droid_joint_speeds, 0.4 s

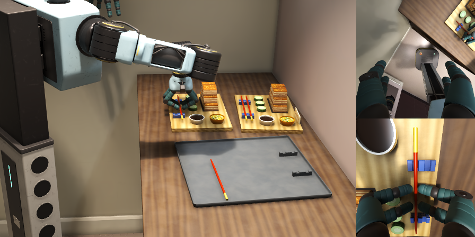R joints 73 36 -92 101 74 -81 -78, 444 -110 21, 0 0 -100, -81 58 0, 8, tips 19 -12 109, 19 12 109, -19 12 109, -19 -12 109. L joints 149 59 -117 121 -54 97 -32, 349 219 335, 0 0 -100, 0 -100 0, 112, tips 19 66 131, 19 -66 131, -19 -66 131, -19 66 131. Torso joints 732. Base. Camera -676 -1403 789, 59 69 -43, 76 -65 2

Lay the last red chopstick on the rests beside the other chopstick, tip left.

[0.04, 0.02, 0.03, 0.04, 0.04, -0.05, 0.01, 0.92, 0.000, 0.000, 0.000, 0.000, 0.000, 0.000, 0.000, 0.000, 0.000, 0.000, 0.000, 0.000, 0.00, 0.00, 0.00, 0.00, 0.00, 0.00, 0.00, 0.00, 0.000, 0.000, 0.000, 0.000, 0.000, 0.000, 0.000, 0.000, 0.000, 0.000, 0.000, 0.000, 0.000, 0.000, 0.000, 0.000]
